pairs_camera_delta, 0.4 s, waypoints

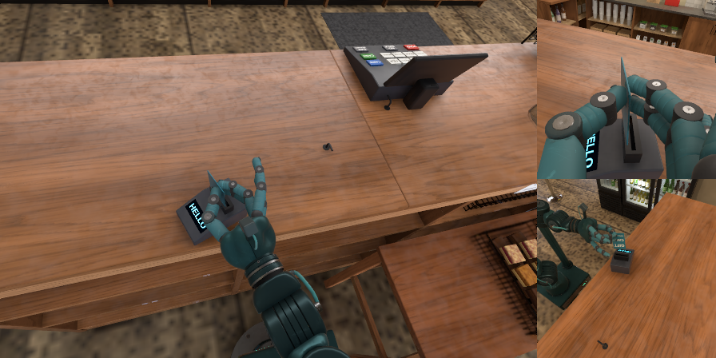R -87 25 524, -50 -75 43, 87 -43 24, 0, tips 0 -8 143, 35 79 144, 12 7 146, -12 6 147, -35 79 144. Camera 654, 15 -48 -86

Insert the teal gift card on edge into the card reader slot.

position x=+13 y=-10 z=+10 rotation rx=-3.0 ry=-3.5 rz=+5.3 thumb thumb_x=+0 thumb_y=+13 thumb_z=-6 index index_x=+0 index_y=+0 index_z=+0 middle middle_x=+0 middle_y=-11 middle_z=-5 ring ring_x=+0 ring_y=-13 ring_z=-6 little little_x=+0 little_y=+0 little_z=+0
